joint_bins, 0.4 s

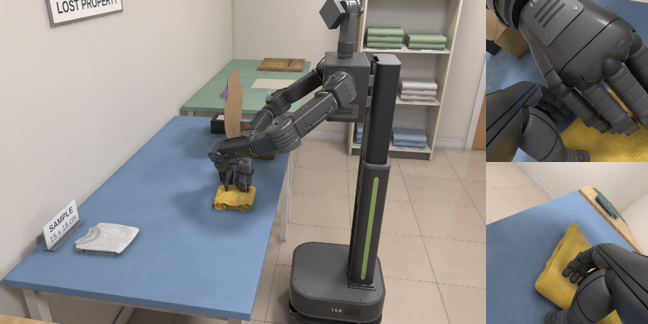R joints 57 -9 -93 64 74 -36 -21, 401 256 18, 0 12 -99, 1 99 12, 47, tips 12 10 104, 18 69 105, 3 69 105, -11 70 102, -23 70 91. L joints 62 55 -88 83 108 -55 -75, 481 255 17, 0 11 -99, 0 99 11, 48, tips 13 -9 104, 17 -69 106, 3 -69 105, -10 -70 102, -23 -71 92. Torso joints 755. Base. Camera 154 1710 821, 16 -89 -42, -98 -17 -1

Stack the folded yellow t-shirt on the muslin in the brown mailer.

128 124 129 123 129 128 126 104 128 131 128 128 124 128 128 124 128 128 123 128 128 122 128 127 129 129 127 129 127 125 105 128 126 128 128 133 128 128 133 128 128 133 128 128 134 128 128 128 128 128
